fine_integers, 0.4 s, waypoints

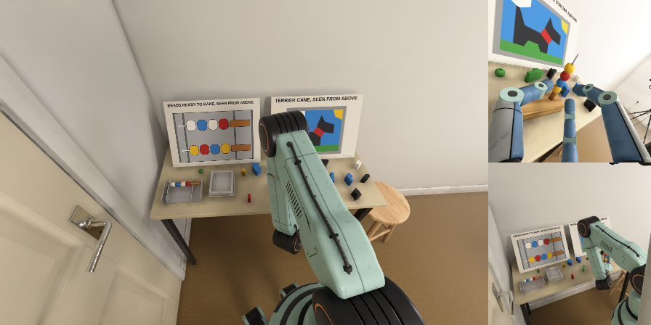R 296 -291 860, 42 -91 -5, -91 -42 0, 31, tips 0 -37 147, 15 8 148, -14 8 148. Base. Camera 42 173 1519, 58 -31 -75, -47 -88 0
29594,-29113,85980,15675,-9987,14846,3114,0,-3708,14676,1461,837,14792,-1448,848,14822,0,0,0

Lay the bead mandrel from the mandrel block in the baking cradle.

30315,-30553,85934,15638,-9988,14886,2458,0,-3708,14673,1063,639,14693,-996,597,14715,-24,-13,0
